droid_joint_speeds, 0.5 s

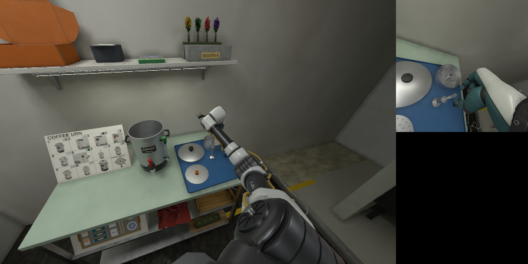R joints 27 50 74 19 -79 45, 469 -658 232, 0 0 -100, 52 -85 0, 13, tips 15 27 125, 15 66 125, 7 44 74, -10 41 66, -22 39 59. Torso joints 388. Base. Head -46 35. Camera 60 -70 747, 56 -59 -58, -72 -69 1

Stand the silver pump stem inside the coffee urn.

[-0.04, -0.05, -0.07, -0.04, 0.10, 0.01, 0.87, 0.000, 0.000, 0.000, 0.000, 0.000, 0.000, 0.000, 0.000, 0.000, 0.000, 0.000, 0.000, 0.000, 0.000, 0.000, 0.000, 0.000, 0.000, 0.000, 0.00, 0.00]
